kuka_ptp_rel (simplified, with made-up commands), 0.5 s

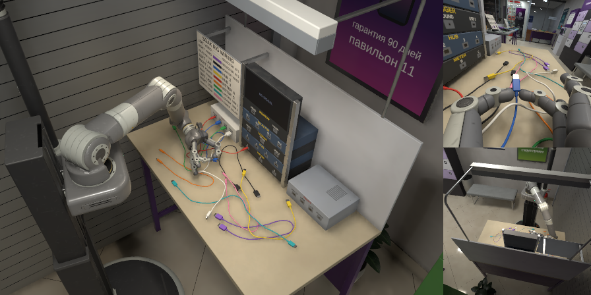R joints -38 90 19 62 151 -126 110, 547 212 68, 30 -92 -27, -94 -32 7, 7, tips 0 -17 158, 30 94 176, 0 13 160, -30 97 176. Torso joints 953. Camera 146 -994 1338, 25 68 -69, 94 -35 0

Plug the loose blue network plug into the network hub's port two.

PTP_REL {A1 0.44, A2 -5.63, A3 -2.21, A4 17.76, A5 -21.36, A6 8.67, A7 2.07}
GRIP(0.0)
SET_thumb({thumb_x 0.0, thumb_y -0.9, thumb_z 0.7})
SET_index({index_x 0.0, index_y 1.0, index_z -0.9})
SET_middle({middle_x 0.0, middle_y 0.5, middle_z 0.7})
SET_ring({ring_x 0.0, ring_y -0.9, ring_z -0.3})
